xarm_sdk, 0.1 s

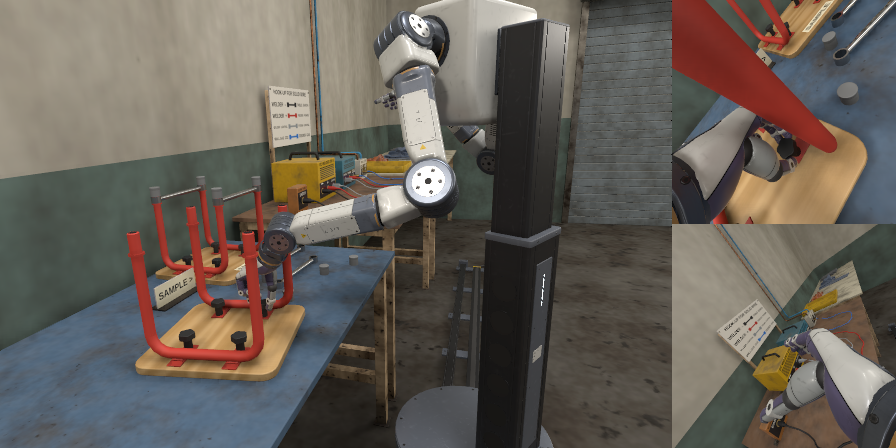R 570 -231 1261, 85 46 -25, 49 -86 11, 96, tips 15 -12 123, 21 106 124, 4 106 125, -13 107 122, -28 104 102. L 266 515 775, 0 0 -100, -98 -20 0, 26, tips 15 -26 124, 24 -67 126, 7 -67 126, -10 -40 65, -22 -39 59. Base. Camera -559 958 1201, 74 -62 -25, -65 -76 -4
right.set_servo_cartesian([569.9, -231.1, 1260.6, 156.1, -74.3, 53.0])
right.set_gripper_position(850)
right.move_thumb(14.9, -12.0, 123.1)
right.move_index(21.1, 105.7, 124.2)
right.move_middle(3.9, 106.3, 125.3)
right.move_ring(-12.5, 106.7, 121.6)
right.move_little(-28.1, 104.4, 102.2)
left.set_servo_cartesian([266.4, 514.7, 775.2, 179.9, 0.3, -78.2])
left.set_gripper_position(232)
left.move_thumb(14.6, -25.9, 124.4)
left.move_index(23.9, -67.2, 125.5)
left.move_middle(6.7, -66.9, 125.6)
left.move_ring(-10.2, -40.0, 65.3)
left.move_little(-21.5, -39.2, 58.9)
base.move(0.0, 0.0, 0.0)

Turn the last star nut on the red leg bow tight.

right.set_servo_cartesian([569.9, -231.8, 1260.4, 156.2, -74.4, 52.8])
left.set_servo_cartesian([266.2, 514.4, 775.8, 179.9, 0.3, -79.0])
left.set_gripper_position(90)
left.move_thumb(16.5, -45.9, 118.4)
left.move_index(22.4, -57.2, 123.0)
left.move_middle(5.6, -57.9, 122.1)
left.move_ring(-10.2, -40.0, 62.4)
left.move_little(-20.4, -39.2, 56.3)
